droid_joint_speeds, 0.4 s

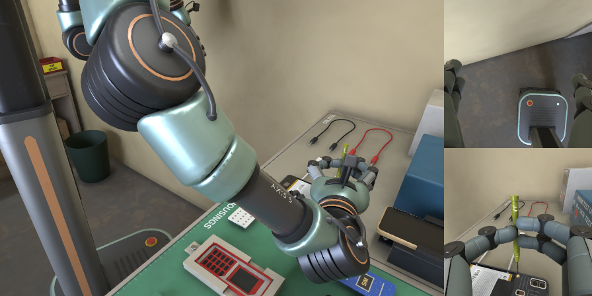R joints -21 43 54 -13 73 134, 382 -471 85, 83 55 -1, 55 -83 2, 0, tips 0 -10 130, 12 6 131, -12 6 131. L joints -4 2 129 1 -103 91, 440 241 161, 37 0 -93, 0 -100 0, 126, tips 0 75 145, 12 -74 147, -12 -74 147. Torso joints 794. Base. Camera -75 -741 398, 47 72 -51, 84 -55 0

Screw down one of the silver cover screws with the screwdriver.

[0.04, -0.02, -0.05, -0.03, 0.03, 0.00, 1.00, 0.000, 0.000, 0.000, 0.000, 0.000, 0.000, 0.000, 0.000, 0.000, 0.00, 0.00, 0.00, 0.00, 0.00, 0.00, 0.00, 0.000, 0.000, 0.000, 0.000, 0.000, 0.000, 0.000, 0.000, 0.000, 0.000, 0.000, 0.000, 0.000]
